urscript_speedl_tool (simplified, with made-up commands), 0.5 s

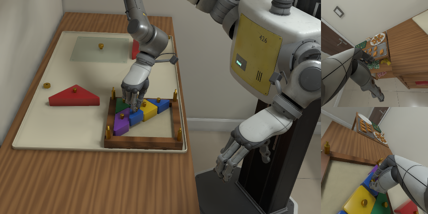R -39 730 1044, -4 100 -2, -52 -4 -86, 2, tips 16 37 134, 18 61 136, 7 49 68, -11 47 60. L 220 577 629, 0 100 0, 90 0 43, 104, tips 9 10 133, 25 -112 135, 6 -113 135, -11 -113 131. Base. Camera 810, 3 57 82, 100 -6 0

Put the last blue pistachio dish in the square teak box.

right: speedl(in_tool([0.001, 0.000, 0.022, -0.01, -0.01, -0.02]), a=5)
right: rq_move(255)
right: set_thumb([0.000, 0.000, 0.000])
right: set_index([0.000, 0.000, 0.000])
right: set_middle([0.000, 0.000, 0.000])
right: set_ring([0.000, 0.000, 0.000])
left: speedl(in_tool([0.000, 0.000, 0.000, 0.00, 0.00, 0.00]), a=5)
left: rq_move(0)
left: set_thumb([0.000, 0.000, 0.000])
left: set_index([0.000, 0.000, 0.000])
left: set_middle([0.000, 0.000, 0.000])
left: set_ring([0.000, 0.000, 0.000])
set_base([0.000, 0.000, 0.000])
